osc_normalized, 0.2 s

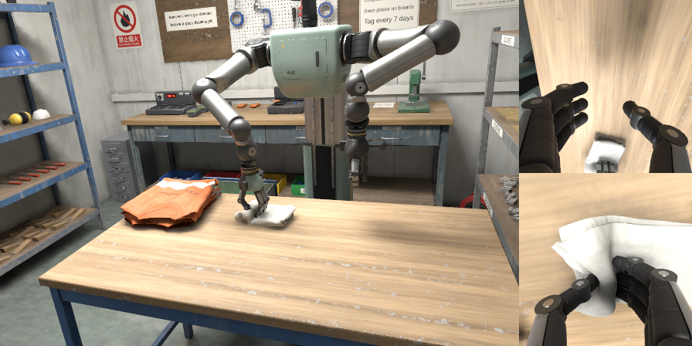R 507 -59 831, 0 2 -100, -10 99 2, 19, tips 0 -17 143, 23 18 146, 0 20 147, -23 18 146. L 420 300 963, 0 0 -100, 98 17 0, 45, tips 0 32 145, 23 -31 147, 0 -31 146, -23 -31 147. Base. Camera 1649 657 1449, -81 -48 -33, -49 87 -8

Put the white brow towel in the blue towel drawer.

[-0.007, 0.019, 0.072, -0.015, 0.002, 0.001, 0.97, 0.000, 0.008, -0.004, 0.000, 0.000, 0.000, 0.000, 0.000, 0.000, 0.000, 0.000, 0.000, 0.000, 0.000, 0.000, 0.000, 0.000, 0.000, 0.28, 0.000, 0.000, 0.000, 0.000, 0.000, 0.000, 0.000, 0.000, 0.000, 0.000, 0.000, 0.000, 0.000, 0.000, 0.000]
